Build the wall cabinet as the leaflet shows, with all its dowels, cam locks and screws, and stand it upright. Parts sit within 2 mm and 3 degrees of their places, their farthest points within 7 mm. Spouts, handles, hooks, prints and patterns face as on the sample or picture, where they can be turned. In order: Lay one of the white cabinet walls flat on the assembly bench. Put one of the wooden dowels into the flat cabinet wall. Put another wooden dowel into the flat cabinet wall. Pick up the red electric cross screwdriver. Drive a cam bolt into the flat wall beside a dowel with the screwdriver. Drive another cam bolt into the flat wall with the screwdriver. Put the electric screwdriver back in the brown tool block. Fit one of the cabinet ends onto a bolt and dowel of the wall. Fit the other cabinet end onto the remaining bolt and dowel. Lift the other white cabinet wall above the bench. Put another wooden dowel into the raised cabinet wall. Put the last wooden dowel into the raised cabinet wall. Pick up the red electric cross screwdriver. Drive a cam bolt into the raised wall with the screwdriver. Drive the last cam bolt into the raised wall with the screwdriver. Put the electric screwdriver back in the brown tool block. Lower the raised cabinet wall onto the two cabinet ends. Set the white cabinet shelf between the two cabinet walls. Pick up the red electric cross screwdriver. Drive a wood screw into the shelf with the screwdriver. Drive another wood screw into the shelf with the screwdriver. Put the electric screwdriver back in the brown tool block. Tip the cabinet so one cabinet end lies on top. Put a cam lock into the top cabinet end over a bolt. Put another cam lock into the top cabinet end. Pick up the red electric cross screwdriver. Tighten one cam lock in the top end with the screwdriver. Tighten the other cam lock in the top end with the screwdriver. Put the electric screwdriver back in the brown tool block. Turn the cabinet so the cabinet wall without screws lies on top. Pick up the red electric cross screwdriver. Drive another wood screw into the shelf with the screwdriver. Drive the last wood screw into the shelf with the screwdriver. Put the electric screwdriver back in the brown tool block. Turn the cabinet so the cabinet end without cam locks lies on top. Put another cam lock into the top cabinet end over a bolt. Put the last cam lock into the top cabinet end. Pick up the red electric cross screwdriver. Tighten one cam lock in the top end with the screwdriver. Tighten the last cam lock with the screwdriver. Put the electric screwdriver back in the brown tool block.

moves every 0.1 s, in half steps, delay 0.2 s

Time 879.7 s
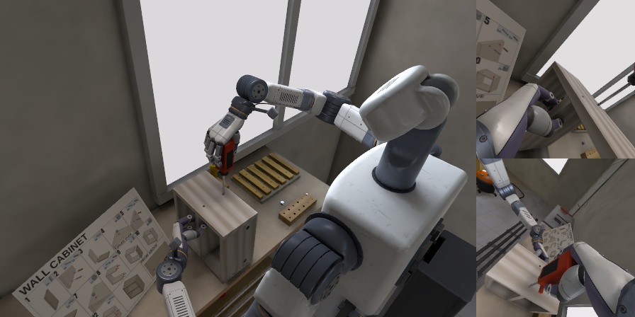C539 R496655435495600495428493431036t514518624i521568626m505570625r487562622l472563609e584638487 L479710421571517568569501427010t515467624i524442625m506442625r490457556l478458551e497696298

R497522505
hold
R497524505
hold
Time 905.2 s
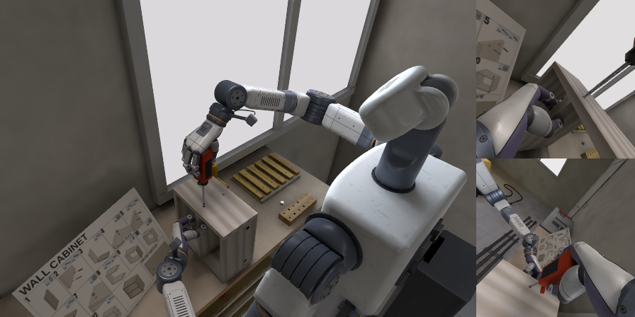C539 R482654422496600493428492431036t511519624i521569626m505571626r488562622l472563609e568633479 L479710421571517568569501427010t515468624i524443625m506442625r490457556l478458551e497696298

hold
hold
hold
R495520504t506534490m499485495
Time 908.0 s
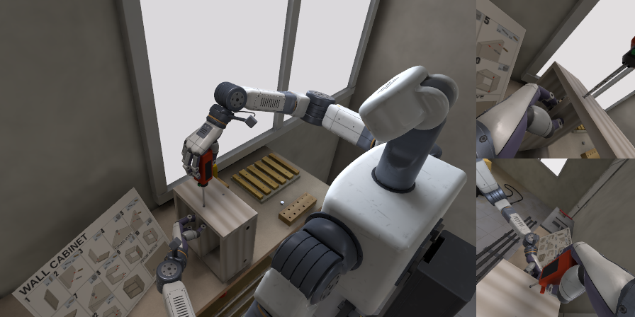C539 R482655422496600493428492431036t511519624i521569626m504571626r488562622l472563609e569634479 L479710421571517568569501427010t515468624i524443625m506442625r490457556l478458551e497696298

hold
R495522504
hold
Rt507534489r499500500
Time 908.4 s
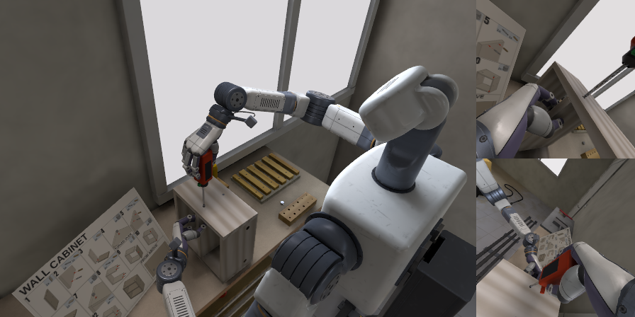C539 R482655422496600493428492431036t511519624i521569626m504571626r488562622l472563609e569634479 L479710421571517568569501427010t515468624i524443625m506442625r490457556l478458551e497696298

hold
hold
R497522505
hold
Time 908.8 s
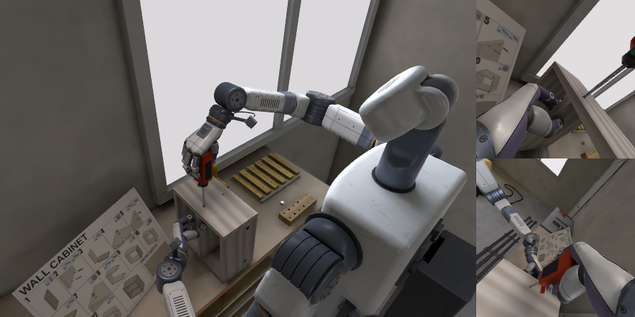C539 R482655422496600493428492431036t511519624i521569626m504571626r487562622l472563609e568634479 L479710421571517568569501428010t515468624i524443625m506442625r490457556l478458551e497696298

R495522504
R495522504
hold
hold
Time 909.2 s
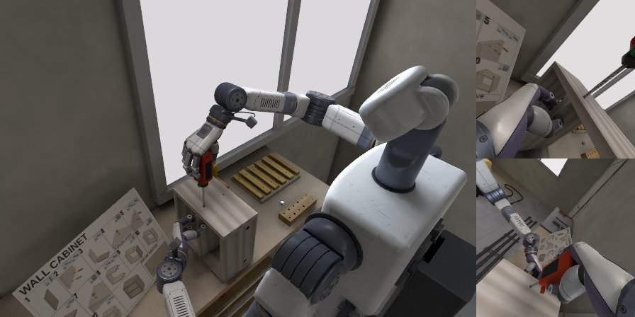C539 R482655422496600493429492431036t511519624i521569626m504571626r487562622l472563609e569634479 L479710421571517568569501428010t515468624i524443625m506442625r490457556l478458551e497696298

R495522504
hold
R495524504
hold
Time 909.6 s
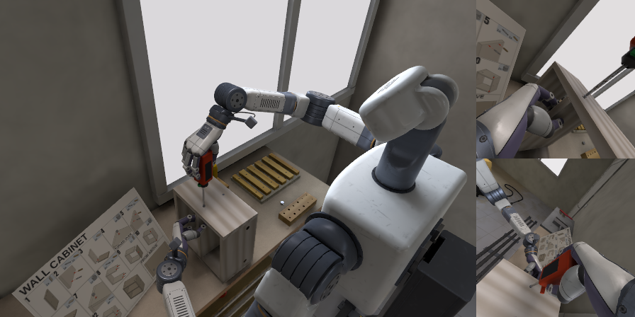C539 R482655422496600493429492431036t511519624i521569626m504571626r487562622l472563609e569634479 L479710421571517568569501428010t515468624i524443625m506442625r490457556l478458551e497696298

hold
hold
hold
R495524504
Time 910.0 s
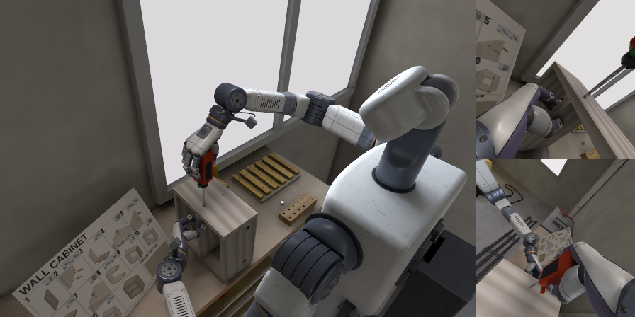C539 R482655422496600493429492430036t511519624i521569626m504571626r487562622l472563609e569634479 L479710421571517568569501428010t515468624i524443625m506442625r490457556l478458551e497696298

hold
hold
hold
R495524504
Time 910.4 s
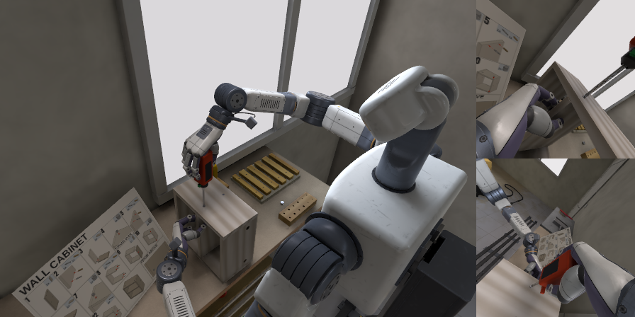C539 R482656422496600493429492430036t511519624i521569626m504571626r487562622l472563609e569634479 L479710421571517568569501428010t515468624i524443625m506442625r490457556l478458551e497696298

hold
hold
hold
R497524505
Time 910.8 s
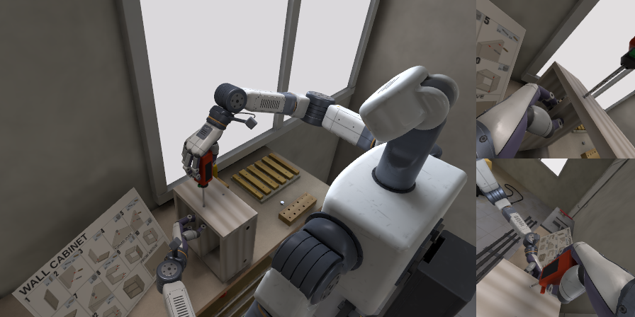C539 R482656422496600493429492430036t511519624i521569626m504571626r487562622l472563609e569634479 L479710421571517568569501428010t515468624i524443625m506442625r490457556l478458551e497696298

R497526505
hold
hold
hold
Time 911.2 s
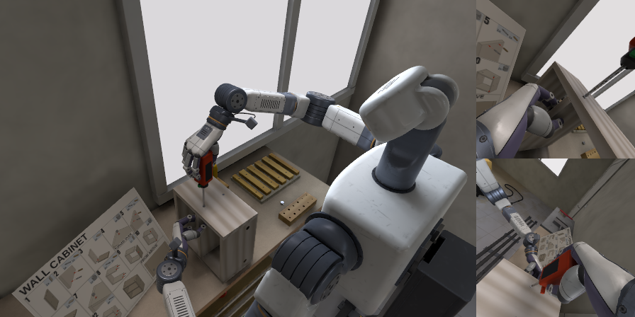C539 R482656422496600493429492430036t511519623i521569626m504571626r487562622l472563609e569635479 L479710421571517568569501428010t515468624i524443625m506442625r490457556l478458551e497696298

R494526505
hold
hold
R495526504
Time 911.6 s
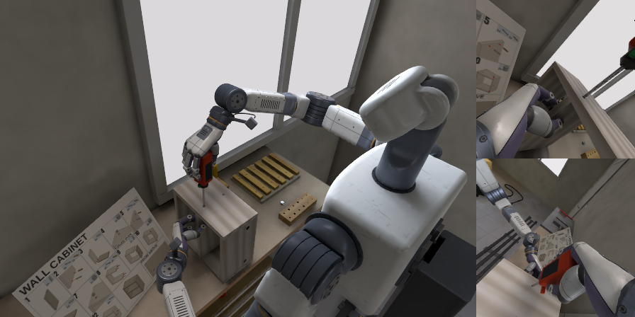C539 R482656422496600493429492430036t511519623i521569626m504571626r487562622l472563609e569635479 L479710421571517568569501428010t515468624i524443625m506442625r490457556l478458551e497696298

hold
hold
hold
hold
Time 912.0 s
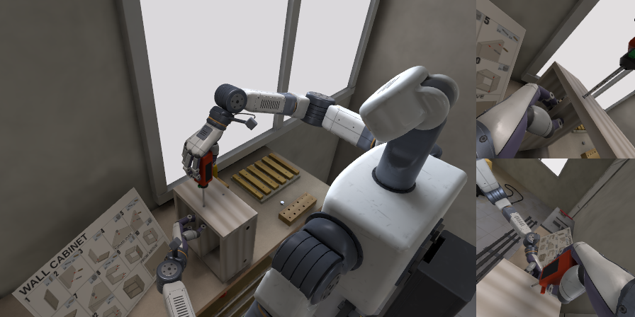C539 R482656422496600493429492430036t511519623i521569626m504571626r487562622l472563609e569635479 L479710421571517568569501428010t515468624i524443625m506442625r490457556l478458551e497696298

Li497515494m499509496
hold
hold
hold
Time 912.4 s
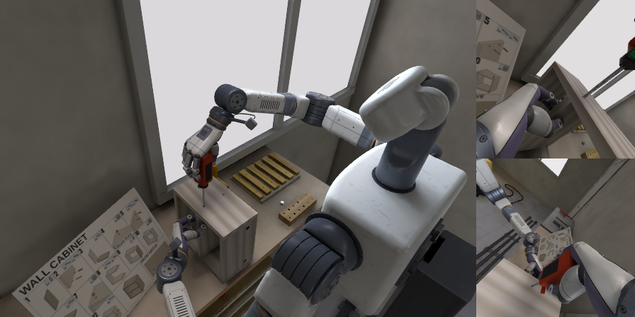C539 R482656422496600493429492430036t511519623i521569626m504571626r487562622l472563609e569635479 L479710421571517568569501428010t515468624i524442625m506442625r490457556l478458551e497696298

hold
hold
hold
hold
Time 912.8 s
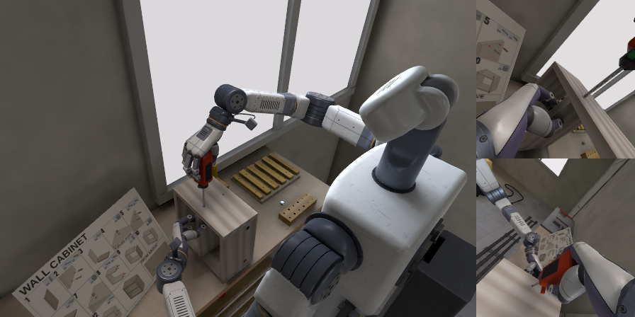C539 R482656422496600493429492430036t510519623i521569626m504571626r487562622l472563609e569635479 L479710421571517568569501428010t515468624i524442625m506442625r490457556l478458551e497696298

R494524505
hold
hold
hold
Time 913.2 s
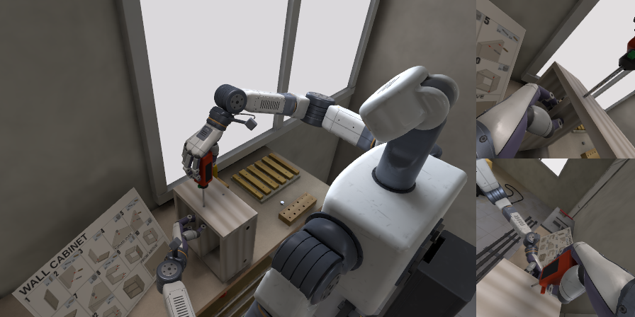C539 R482656422496600493429492430036t510519623i521568626m504571626r487562622l472563609e569635479 L479710421571517568569501428010t515468624i524442625m506442625r490457556l478458551e497696298

hold
hold
R495524504
hold
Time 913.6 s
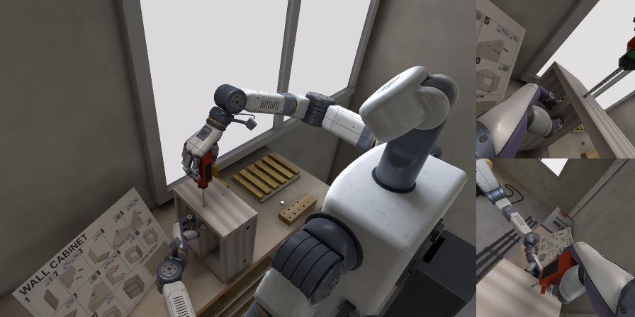C539 R482656422496600493429492430036t510519623i521568626m504571626r487562622l472563609e569635478 L479710421571517568569501428010t515468624i524442625m506442625r490457556l478458551e497696298

hold
hold
hold
hold
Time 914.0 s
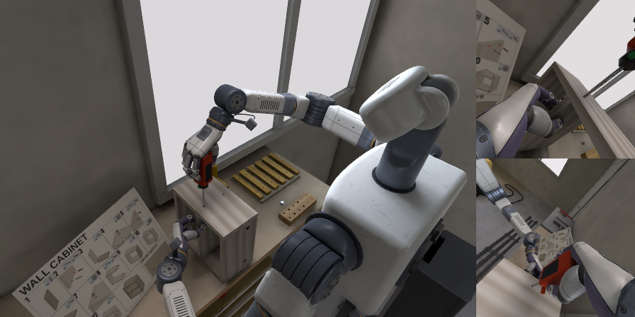C539 R482657422496600493429492430036t510519623i521568626m504571626r487562622l472563609e569635478 L479710421571517568569501428010t515468624i524442625m506442625r490457556l478458551e497696298

hold
R495524507
hold
hold
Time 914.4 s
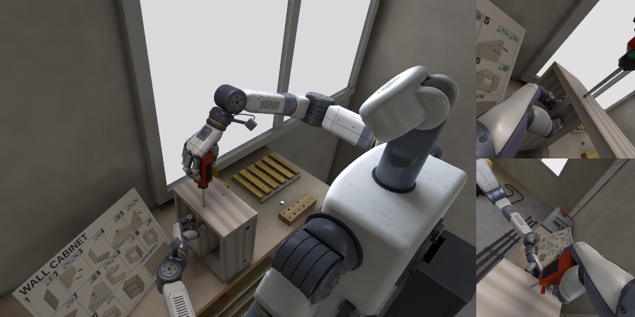C539 R482657422496600493429492430036t510519623i521568626m504571626r487562622l472563609e569635478 L479710421571517568569501428010t515468624i524442625m506442625r490457556l478458551e497696298

hold
R494526505
hold
hold
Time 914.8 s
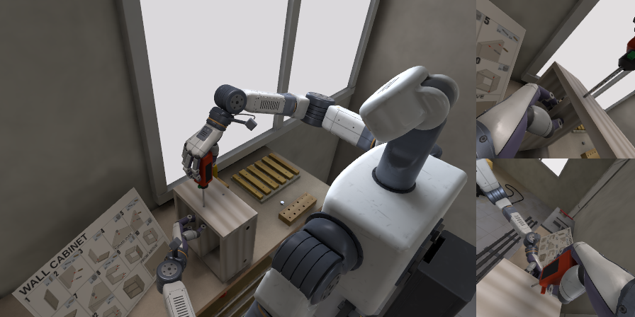C539 R482657422496600493429492430036t510519623i521568626m504571626r487562622l472563609e569635479 L479710421571517568569501428010t515468624i524442625m506442625r490457556l478458551e497696298

R495526507
R495528507
hold
hold
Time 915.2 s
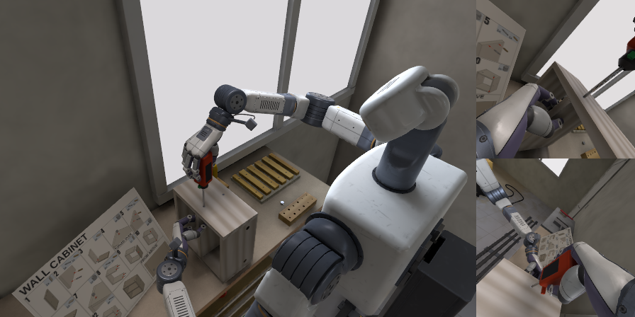C539 R482657422496600492429492430036t510519623i521568626m504571626r487562622l472563609e568635478 L479710421571517568569501428010t515467624i524442625m506442625r490457556l478458551e497696298

hold
hold
hold
hold
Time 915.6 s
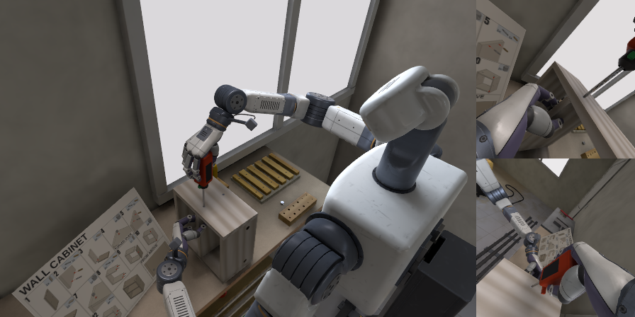C539 R482657422496600492429492430036t509519623i522568626m504572626r487562622l472563609e569635479 L479710421571517568569501428010t515467624i524442625m506442625r490457556l478458551e497696298

hold
hold
Lt497477491i497516493m500510495
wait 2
R495520504
R496514501502502499500
R496508501500500500500
R496504501
R496500501
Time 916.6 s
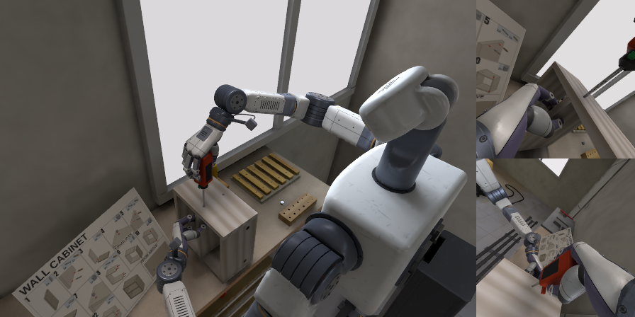C539 R482657422496600493429492430036t510519623i521568626m504571626r487562622l472563609e569635478 L479710421571517568569501428010t515468624i523443625m506442625r490457556l478458551e497696298

R497496500
R497488500
R497478500t506535489i499477492m501486495r501499500e497482500
R497470500e497478500
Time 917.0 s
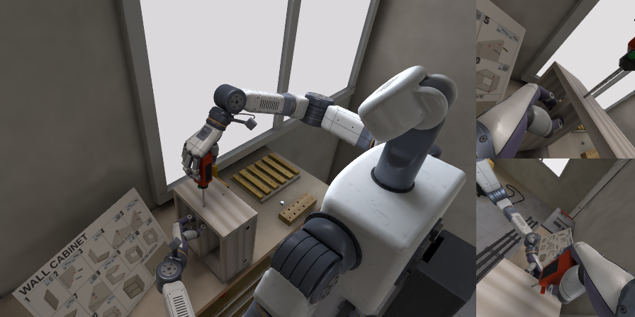C539 R482656422496600493429492430036t511519623i521568626m503571626r487562622l472563609e568635478 L479710421572517568569501427010t515468624i523443625m506442624r490457556l478458551e497696298

R498470501e496482498
R498480501t504535489e496488498
Re500496500
hold
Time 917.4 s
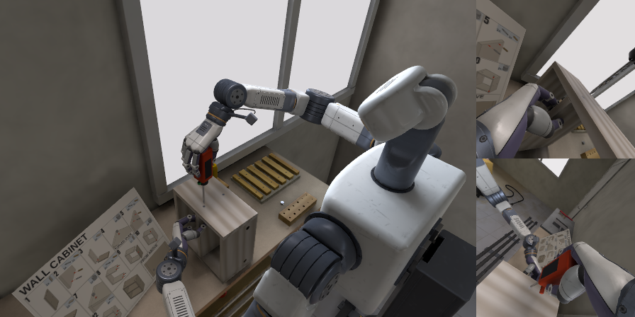C539 R482652421496600493429492430036t512519624i521569626m504571626r488561622l472563609e568632478 L479710421572517568569500427010t515468624i523443625m506442624r490457556l478458551e497696298

hold
hold
Rt503534489
R495500507500502500500 Lt498482494i498512495m500507497
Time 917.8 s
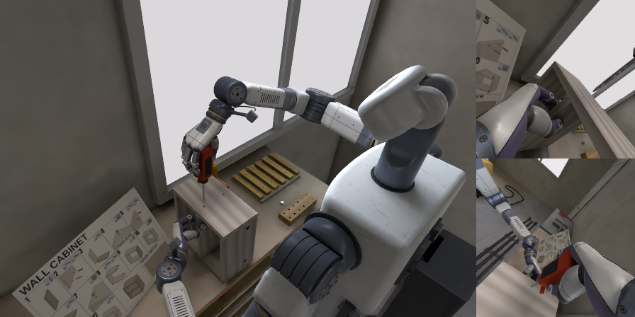C539 R482651421496600492429492430036t512519624i521568626m504571626r488561622l472563609e568631478 L479710421572517568569500427010t515468624i523443625m506442624r490457556l478458551e497696298

R490500532500512500500 L500510500t499494498i499504498m500502499
R482500562500526500500 L500506500500500500500t500501500i500499500m500499500
R478498586500536500500 L500502500t499503500i500497500m499497500
R477498594500540500500e528488518 L500500500t499505500i500495500m500495500
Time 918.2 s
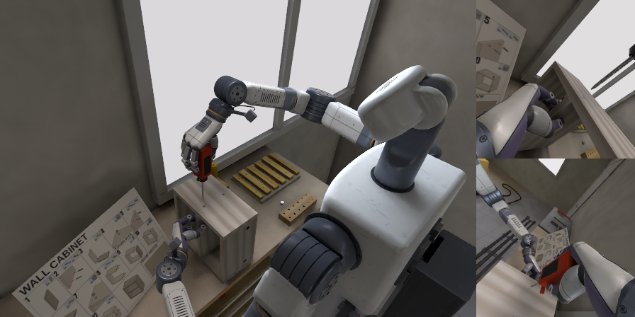C539 R481651425496600493426492434036t511519623i521568626m504571626r488561622l472563609e568631479 L479710421572517568569500427012t515469624i524442625m507442625r490457556l478458551e497696298

R477498597500542500500e527486517 L500496500t499511500i500486500m500487500r500502503l500501501
R476498596500542500500e522484513 L499496496i500488500r500501503l501502505
R477498594500542500500e513484510 L481492480t500505500r500502507l500501504
R476498593502542499500t502534489i499478492 L460490461t501500500i500498500r500500504l500501503
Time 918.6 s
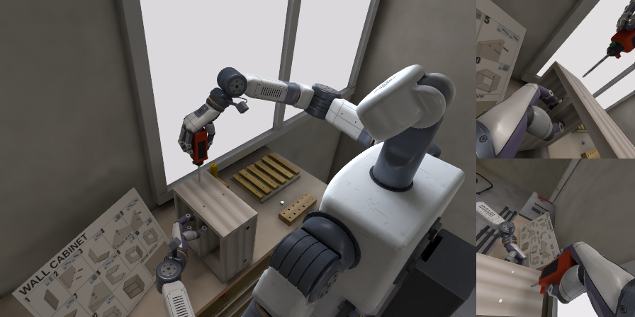C539 R476651444494600494410492456036t511519623i521568626m504571626r488561622l472563609e574630482 L479710421572517568569500427030t514477624i524432625m507432625r490458558l478459552e497696298

R477502592502540499500 L453490456r500500502l500500502
R478508586500540500500 L461492462r500500502
R482522575501542502500 L478496477l500500502
R486534561501542502500 Lr500500502
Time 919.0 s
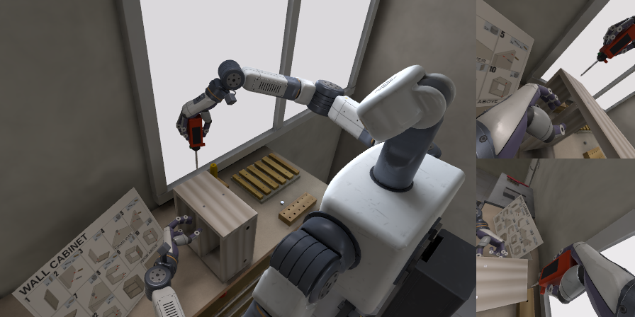C539 R471651462494600495402493483036t510519623i522568626m504571626r488562622l472563609e576627483 L472708415572517568569501427036t515479624i524428625m506428625r490459562l478460556e496694295

R490552545502542499500 Lr500500502l500500502
R491568533502542499500e503518500
R494584518500542500500e500524500 Lr500501501l501500501
R498592510501540502500e503530500 Lr500501501
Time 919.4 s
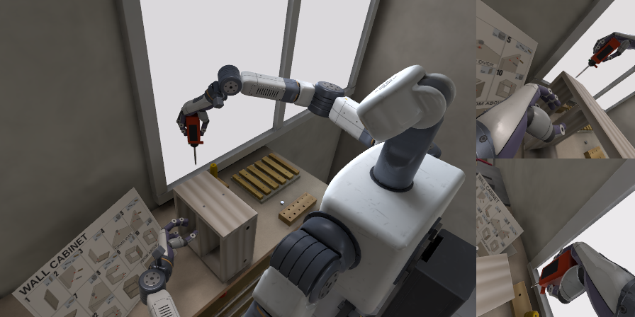C539 R469659474493600498401493512036t510519623i522568626m504571626r488562622l472563609e577629484 L470708413572517568569500427036t515479624i524428625m506428625r490459565l478460558e496693294

R501596504501540502500 Ll501501501
R501598504502542499500
R500598503500542500500
R497594503500540500500
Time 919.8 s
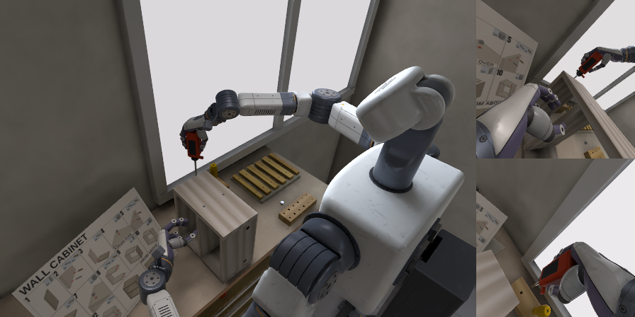C539 R468678476492600500408493538036t510519623i522568626m504571626r488562622l472563609e577635484 L470708413572517568569500427036t515479624i524428625m506428625r490460566l479461560e496693293

R498580501500530500500 L500500500
R500560500502520499500
R501532502e494510492
hold
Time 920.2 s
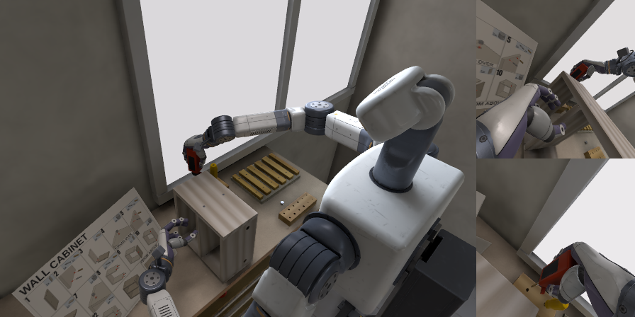C539 R468695477493600502420493559036t510519623i522568626m504571626r488562622l472563609e573644480 L470708413572517568569500427036t515479624i524428625m506428625r490460566l479461560e496693293

hold
hold
hold
hold
hold
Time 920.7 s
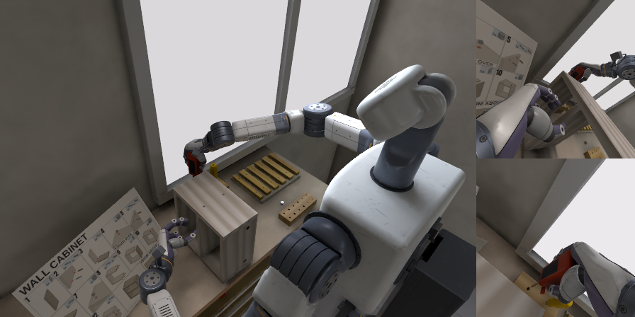C539 R468698477493600503421493561036t510519623i522568626m504571626r488562622l472563609e572645479 L470708413572517568569500427036t515479624i524428625m506428625r490460566l479461560e496693294

R503496497
hold
hold
hold
R502504499
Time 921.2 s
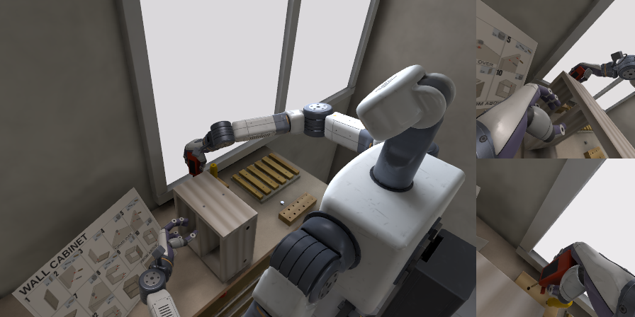C539 R468698477493600503421493561036t510519623i522568626m504571626r488562622l472563609e573645479 L470708413572517568569500427036t515479624i524428625m506428625r490460566l479461560e496693294

R502512499
R503520497
R502518499
R500514500
R500510500
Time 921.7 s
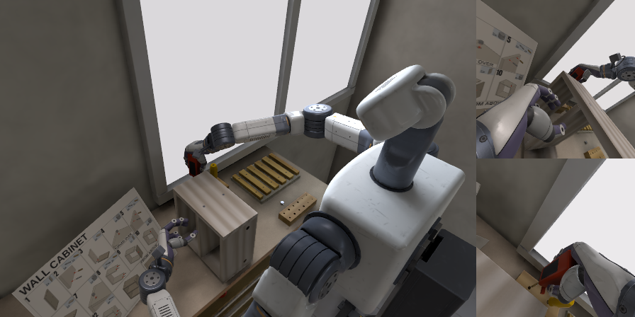C539 R468701477493600503421493561036t510519623i522568626m504571626r488562622l472563609e573647479 L470708413572517568569500427036t515479624i524428625m506428625r490460566l479461560e496693294

R502508499
R502506499
R500504500
R500502500
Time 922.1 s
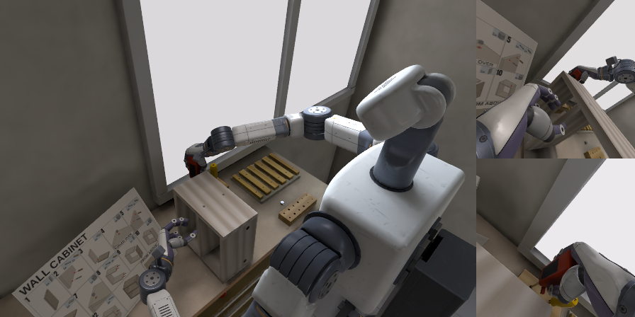C539 R468703477493600503421493561036t510519623i522568626m504571626r488562622l472563609e573648479 L470708413572517568569500427036t515479624i524428625m506428625r490460566l479461560e496693294

hold
hold
hold
R502502499
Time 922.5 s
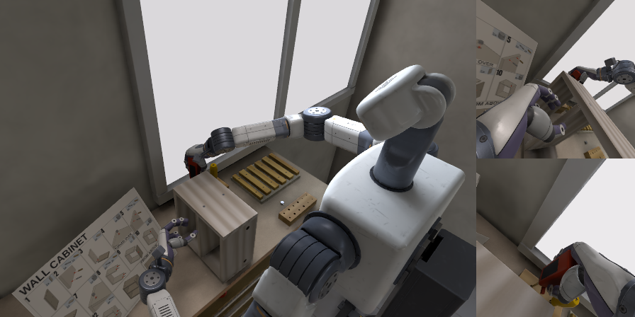C539 R468704477493600503421493561036t510519623i522568626m504571626r488562622l472563609e573649479 L470708413572517568569500427036t515479624i524428625m506428625r490460566l479461560e496693294

R502508499
R500514500
R500518500
R500526500
R502534499
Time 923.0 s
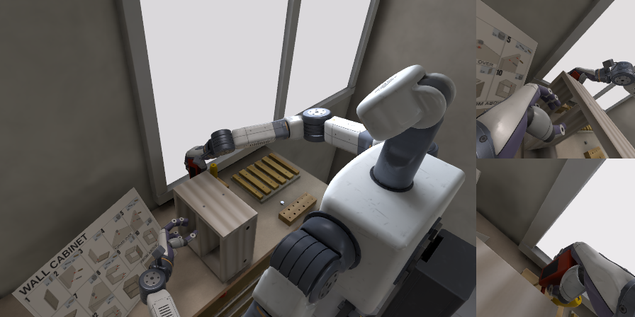C539 R468706477493600503421493561036t510519623i522568626m504571626r488562622l472563609e573650478 L470708413572517568569500427036t515479624i524428625m506428625r490460566l479461560e496693294

R502538499
R500536500e498512494
R500532500
R502526499
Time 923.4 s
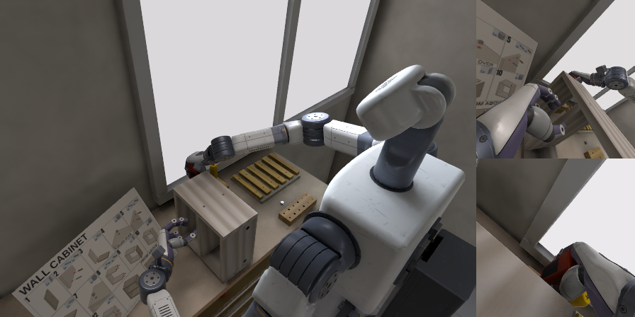C539 R468713477493600503421493561036t510519623i522568626m504571626r488562622l472563609e573653477 L470708413572517568569500427036t515479624i524428625m506428625r490460566l479461560e496693294

R502520499
R500512500
R500506500
hold
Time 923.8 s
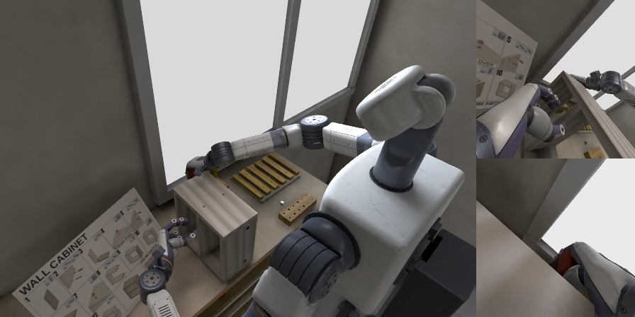C539 R468719477493600502421493561036t510519623i522568626m504571626r488562622l472563609e572655476 L470708413572517568569500427036t515479624i524428625m506428625r490460566l479461560e496693294

R502500499
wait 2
R500502500t501518496i500489497m500493498
Rt500499500i500499500m500499500r500499500
Rt500498500i500502500m500502500r500502500l500502500
Rt500496500i500504500m500504500r500505500l500505500
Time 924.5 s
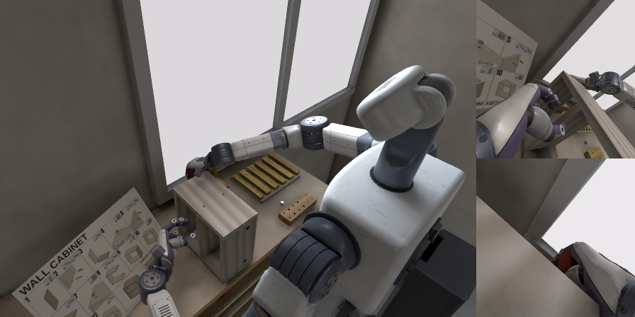C539 R468719477493600503421493561037t510518623i522568626m504571626r488562622l472563609e572656476 L470708413572517568569500427036t515479624i524428625m506428625r490460566l479461560e496693294

Rt501492500i500512499m500510499r500513500l500514501
Rt503489500i499517498m500512499r500522499l500517501
Rt505491500i499513499m500508499r501521499l500513500
Rt505495501i499504500m500503500r500511499l500509499
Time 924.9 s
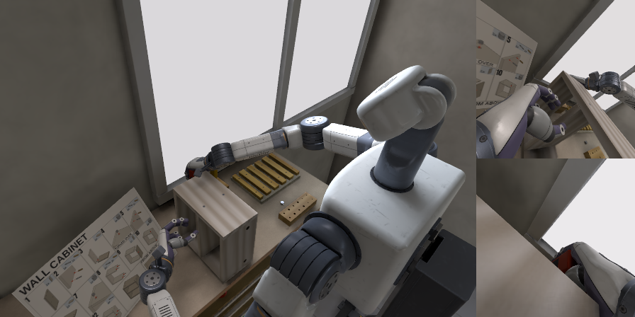C539 R468719476493600503421493561051t511511623i522577626m504579626r487570622l472573610e572656475 L470708413572517568569501427036t515479624i524428625m506428625r490460566l479461560e496693294

Rt504498501i500498501r500502500l500505499
Rt501503501m500499500
Rt500505500i500498500
Rt499505500r500499500
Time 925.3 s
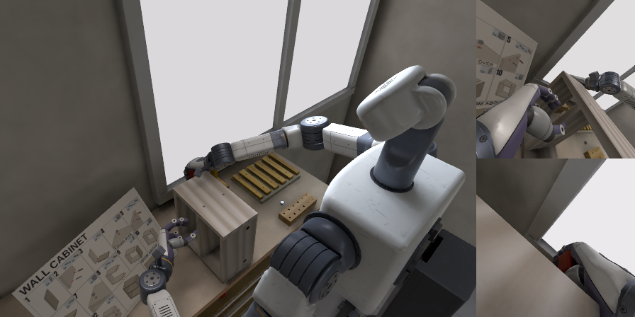C539 R468719477493600503421493561065t516504624i521585626m504584625r488585621l472585609e572656475 L470708413572517568569501427036t515479624i524428625m506428625r490460566l479461560e496693294

Rt499504500
hold
Rt500502500
hold
Rt500501500
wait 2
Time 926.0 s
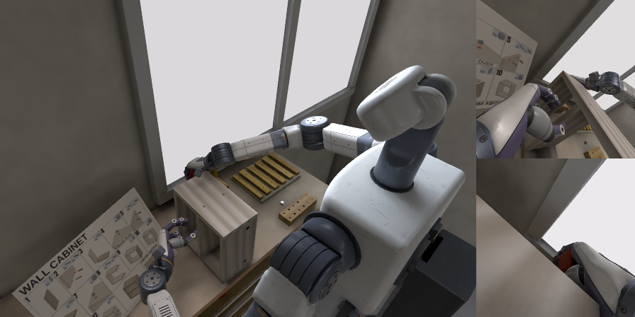C539 R468719477493600503421493561058t515511624i521583625m504583625r488584621l472585609e572656475 L470708413572517568569501427036t515479624i524428625m506428625r490460566l479461560e496693294

R500470500t499500500 L517494483498506501500
R500436500t500499500 L536486465497512503500
R498400501t499500500e504448520 L555480447497516505500e504464445
R505392496498500501500t501500500e508446522 L565476438495520507500
R524406491491500508500t501500500e531460531 L568476435495522507500
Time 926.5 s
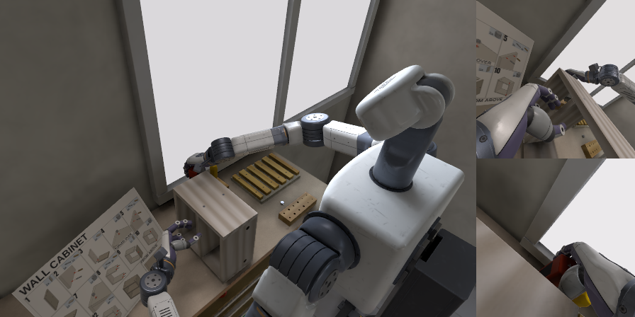C539 R468712477493600503421493561058t515510624i521583625m504583625r488584621l472585609e572654477 L475706409575519564565500424036t515479624i524428625m506428625r490460566l479461560e496691290

R546438480482500513500e560484538 L562476440495520507500
R567472478474502519500 L550482453495516504500
R579496470470502523500 L535488471497512503500
R585508468468502524500t499500500 L518494485
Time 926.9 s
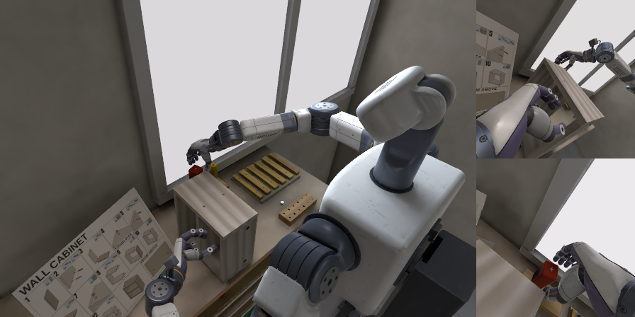C539 R474696474487599495422493562058t516510624i521583625m504583625r488584621l472585609e578646483 L487702396581524553555500416036t515479624i524428625m506428625r490460566l479461560e497682278

R586510465468500524500
R584510464466500525500 L502500499500502500500
R583510462466500525500e613528505 L500500500
R579510457468500524500 L500500500
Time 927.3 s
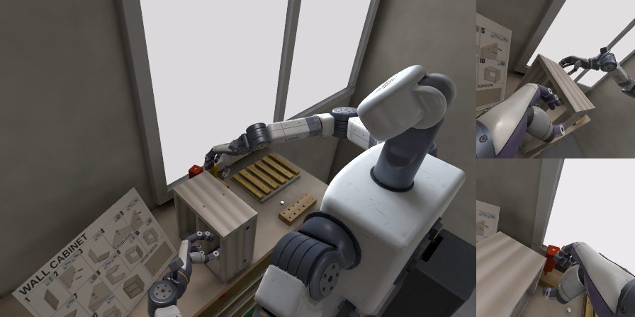C539 R490696467471592475423493564058t515510624i521583625m504583625r488584621l472585609e600653488 L491701393583526550552500414036t515479624i524428625m506428625r490460566l479461560e498679275

R575510453467500523500
R567512446467500523500
R561512442466502525500
R556512433466502525500
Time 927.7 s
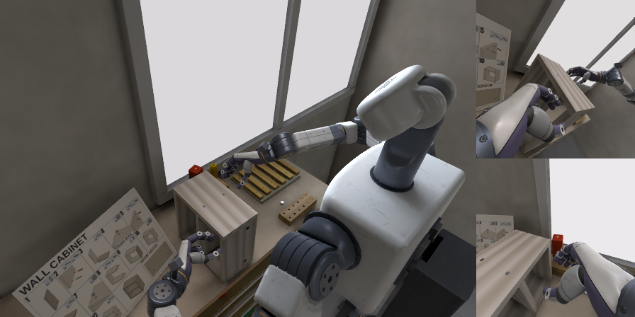C539 R505698457456578456425495566058t515510624i521583625m504583625r488584621l472585609e621659488 L491701393583526549551500414036t515479624i524428625m506428625r490460566l479461560e498679275

R550512429468500524500
R548512426468500524500
R545514423468500524500
R545514423466502525500
